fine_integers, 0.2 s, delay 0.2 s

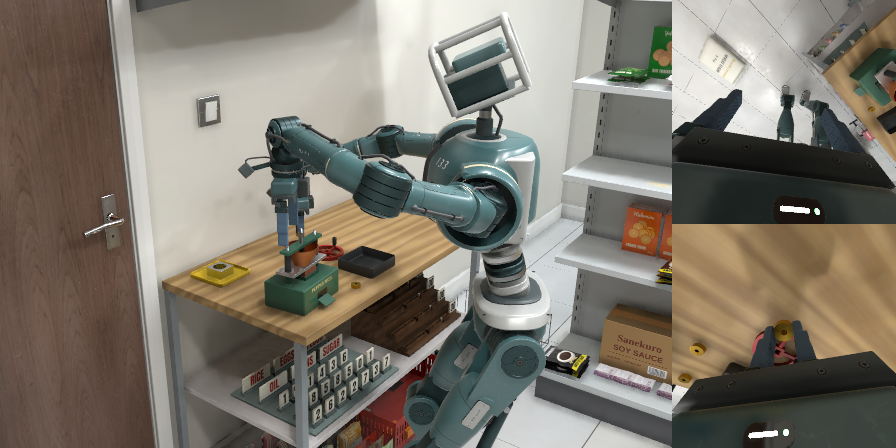R 536 -464 73, -2 -1 -100, 32 -95 0, 25. L 442 238 354, 0 0 -100, 0 -100 0, 110. Base. Camera 181 1635 904, 11 -93 -35, -99 -11 0
53604,-46372,7305,30984,5012,-253,2498,44195,23753,35374,-31410,11,-2,11000,0,0,0

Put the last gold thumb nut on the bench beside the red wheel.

53962,-51082,1941,31224,-2263,-77,0,44188,23755,35380,-31409,10,3,11000,1,-1,0
